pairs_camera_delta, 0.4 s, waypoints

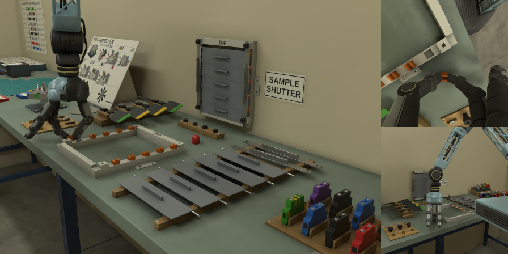R -363 19 1148, -6 96 28, -99 -3 -11, 8, tips 0 -17 175, 30 111 168, 0 14 177, -30 117 163. Camera 1225, 0 -96 -29

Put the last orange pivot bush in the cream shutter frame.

position x=+0 y=-4 z=-1 rotation rx=+0.1 ry=+0.5 rz=+0.1 grip=-8 thumb thumb_x=+0 thumb_y=+11 thumb_z=-4 index index_x=+0 index_y=-3 index_z=+2 middle middle_x=+0 middle_y=-16 middle_z=-7 ring ring_x=+0 ring_y=-13 ring_z=+9
